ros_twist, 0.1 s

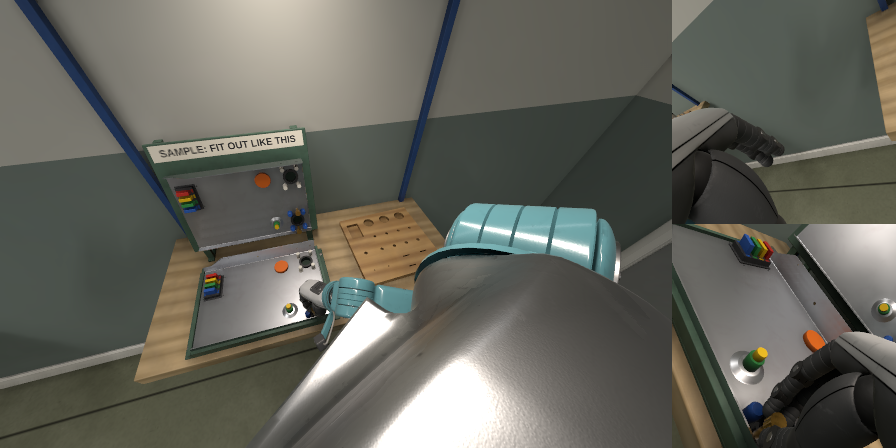R 286 -213 57, 2 3 -100, 99 -10 2, 7, tips 14 35 124, 23 57 125, 6 58 125. L 361 302 255, 0 0 -100, -100 0 0, 96, tips 15 12 123, 21 -106 124, 4 -106 125. Base. Head -50 46. Camera 83 -61 634, 45 -53 -72, -76 -65 0

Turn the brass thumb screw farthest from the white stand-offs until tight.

right_twist: {linear: {x: -0.006, y: 0.004, z: 0.001}, angular: {x: 0.00, y: 0.10, z: -2.10}}
right_gripper: {position: 0.000}
right_thumb: {thumb_x: 0.000, thumb_y: 0.000, thumb_z: 0.000}
right_index: {index_x: 0.000, index_y: 0.000, index_z: 0.000}
right_middle: {middle_x: 0.000, middle_y: 0.000, middle_z: 0.000}
left_twist: {linear: {x: 0.000, y: 0.000, z: 0.000}, angular: {x: 0.00, y: 0.00, z: 0.00}}
left_gripper: {position: 0.096}
left_thumb: {thumb_x: 0.000, thumb_y: 0.000, thumb_z: 0.000}
left_index: {index_x: 0.000, index_y: 0.000, index_z: 0.000}
left_middle: {middle_x: 0.000, middle_y: 0.000, middle_z: 0.000}
cmd_vel: {linear: {x: 0.000, y: 0.000}, angular: {z: 0.00}}
head: {pan: 0.00, tilt: 0.00}
